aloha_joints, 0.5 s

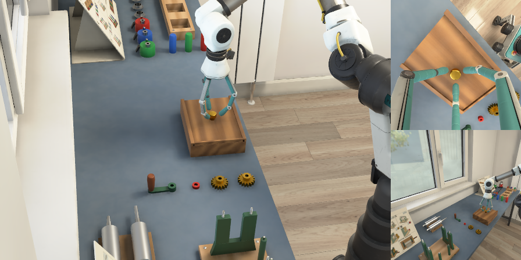R joints 44 125 -66 116 -72 61 92, 246 -539 84, 1 2 -100, 16 99 2, 38, tips 0 -26 200, 22 13 199, -22 13 199. Torso joints 311. Base. Camera 1167 669 1287, -44 -62 -64, -83 56 3
[0.773, 2.187, -1.160, 2.032, -1.259, 1.063, 1.602, 0.22, 0.000, -0.026, 0.200, 0.022, 0.013, 0.199, -0.022, 0.013, 0.199, 0.311, 0.000, 0.000, 0.000]

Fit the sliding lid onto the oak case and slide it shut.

[0.812, 2.278, -1.006, 2.013, -1.137, 1.250, 1.551, 0.35, 0.000, -0.037, 0.200, 0.032, 0.019, 0.199, -0.032, 0.019, 0.199, 0.311, 0.000, 0.000, 0.000]
